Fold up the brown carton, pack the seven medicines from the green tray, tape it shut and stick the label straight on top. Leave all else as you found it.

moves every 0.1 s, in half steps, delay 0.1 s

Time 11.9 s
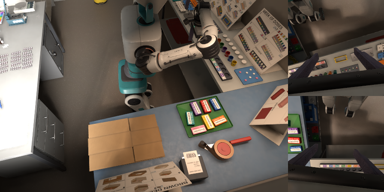C557 R572709477500600499491501600128e565639403 L570695581500600500492500600128e498638600

L503500498 B501500472
B501500465
B500500459
B500500454
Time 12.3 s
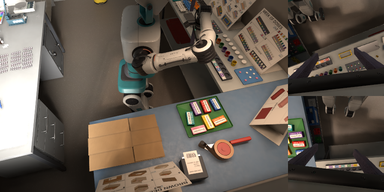C557 R573709468500600500500500600128e559639396 L580695572500600500501500600128e508638598

R499500498 L500500500 B500500448
B500500442
L502500499 B500500437
B500500433
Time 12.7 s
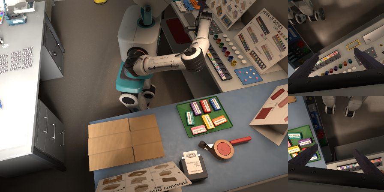C557 R571709453500600500517500599128e546639384 L595695554500600500517500599128e528638591

B500500430
B500500426
B500500423
R499500498 B500500420
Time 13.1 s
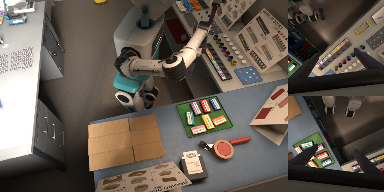C557 R564709434500600500538500593128e525639372 L611695527500600500538500592128e552637578

L499500498 B500500418
B500500417
B500500417
B500500416
